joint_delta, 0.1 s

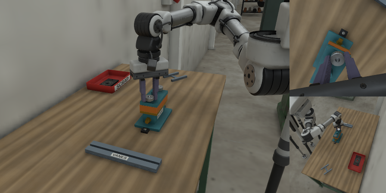R joints 65 109 -76 133 -67 87 120, 572 37 990, 0 0 -100, 76 65 0, 29. Torso joints 611. Base. Camera 321 667 1316, 35 -83 -43, -92 -38 -2

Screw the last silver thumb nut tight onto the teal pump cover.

R506526490500513478781471 B500500500
